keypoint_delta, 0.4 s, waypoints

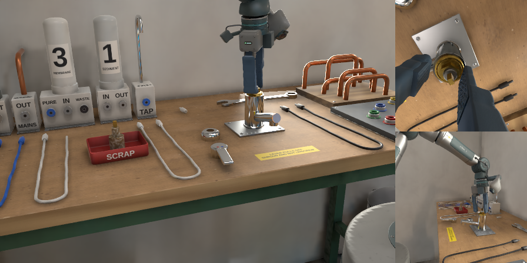R 146 240 991, 7 99 12, 38 -14 91, 41. Camera 360, -1 35 94, 100 3 0

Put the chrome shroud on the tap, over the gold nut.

R492464496497502478491497524
